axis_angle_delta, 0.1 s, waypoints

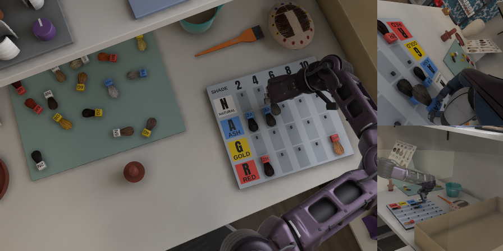R 341 -466 70, 21 1 -98, 23 97 6, 8, tips 13 25 104, 13 53 105, 6 37 53, -9 35 47, -18 35 43. Base. Camera 177 -104 1130, 20 -12 -97, -52 -85 0

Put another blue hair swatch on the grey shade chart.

position: -1.8 -1.8 -0.6; rotation: 0.65 -0.28 -0.70 1.0; gripper: 0.0; thumb: 0.1 1.0 -0.3; index: 0.1 -1.0 -0.3; middle: 0.0 0.0 0.0; ring: 0.1 -0.1 0.1; little: 0.1 -0.1 0.1
